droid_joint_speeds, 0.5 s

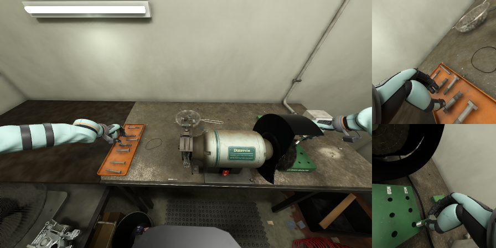R joints 33 76 -22 63 125 -74 -29, 506 -541 111, 4 -2 -100, 85 52 2, 11, tips 13 28 104, 18 50 105, 3 54 105. L joints 74 85 -94 109 51 -37 80, 507 347 68, 10 -2 -99, -99 6 -10, 24, tips 13 -21 105, 17 -58 105, 3 -58 105. Torso joints 323. Base. Head 2 40. Camera 103 3 550, 73 2 -68, 3 -100 0

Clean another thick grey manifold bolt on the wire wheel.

[0.00, 0.00, 0.00, 0.00, 0.00, 0.00, 0.00, 1.00, 0.000, 0.000, 0.000, 0.000, 0.000, 0.000, 0.000, 0.000, 0.000, 0.00, 0.00, 0.00, 0.00, 0.00, 0.00, 0.00, 0.70, 0.000, 0.000, 0.000, 0.000, 0.000, 0.000, 0.000, 0.000, 0.000, 0.000, 0.000, 0.000, 0.000, 0.00, 0.00]
